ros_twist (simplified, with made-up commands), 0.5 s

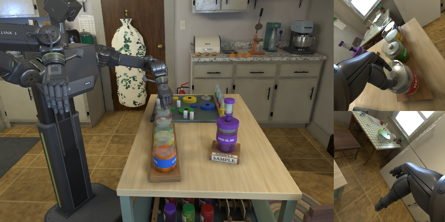R 478 -308 1185, 0 0 -100, 79 -62 0, 81, tips 13 -10 103, 18 89 104, 3 90 105, -11 90 102, -24 88 86. L 479 210 986, 0 1 -100, -81 59 0, 15, tips 13 -19 104, 13 -58 106, 6 -37 56, -9 -35 48, -18 -34 44. Base. Camera 1117 -711 1447, -51 76 -39, 84 55 -2

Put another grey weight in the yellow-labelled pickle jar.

right_twist: {linear: {x: 0.000, y: 0.000, z: 0.000}, angular: {x: 0.00, y: 0.00, z: 0.00}}
right_gripper: {position: 0.081}
right_thumb: {thumb_x: 0.000, thumb_y: 0.000, thumb_z: 0.000}
right_index: {index_x: 0.000, index_y: 0.000, index_z: 0.000}
right_middle: {middle_x: 0.000, middle_y: 0.000, middle_z: 0.000}
right_ring: {ring_x: 0.000, ring_y: 0.000, ring_z: 0.000}
right_little: {little_x: 0.000, little_y: 0.000, little_z: 0.000}
left_twist: {linear: {x: 0.031, y: 0.023, z: 0.092}, angular: {x: 0.00, y: 0.00, z: 0.00}}
left_gripper: {position: 0.022}
left_thumb: {thumb_x: 0.000, thumb_y: 0.010, thumb_z: 0.000}
left_index: {index_x: 0.000, index_y: -0.010, index_z: 0.000}
left_middle: {middle_x: -0.002, middle_y: 0.002, middle_z: 0.008}
left_ring: {ring_x: 0.000, ring_y: 0.001, ring_z: 0.007}
left_little: {little_x: -0.001, little_y: 0.002, little_z: 0.005}
cmd_vel: {linear: {x: 0.000, y: 0.000}, angular: {z: 0.000}}
